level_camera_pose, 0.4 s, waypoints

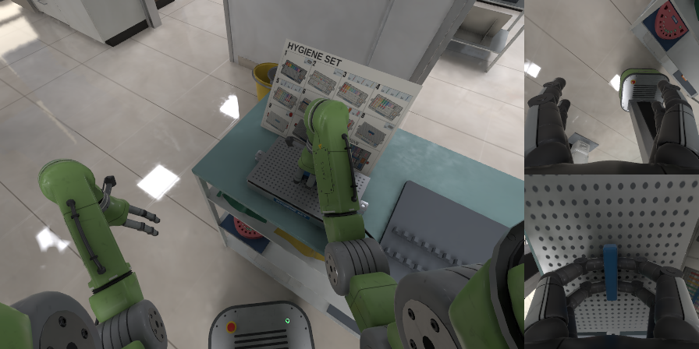R 142 646 399, 1 100 0, 53 -1 85, 11, tips 19 -14 130, 18 13 130, -18 13 130, -18 -14 130. L -367 655 244, 0 100 0, 100 0 10, 126, tips 18 74 147, 18 -74 147, -18 -74 147, -18 74 147. Base. Head -6 57. Camera 1559, 0 84 54, 100 0 0
R535661350501600500553499585011t500500500i500500500m500500500r500500500 L408664311500600500600500510126t500500500i500500500m500500500r500500500 B500500500 E500500

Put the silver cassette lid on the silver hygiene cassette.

R535664350501600501553499585000t499514491i499477483m499477485r499524484
